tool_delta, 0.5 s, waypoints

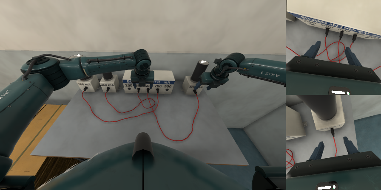R 355 378 426, 1 94 34, 100 0 -4, 64. L 1 366 424, 2 94 34, 100 -1 -5, 80. Base. Head 0 46. Camera 496, 0 72 70, 100 0 0

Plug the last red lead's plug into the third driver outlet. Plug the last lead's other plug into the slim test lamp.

R443500436500500500546 L445415450500500500530 B500500500
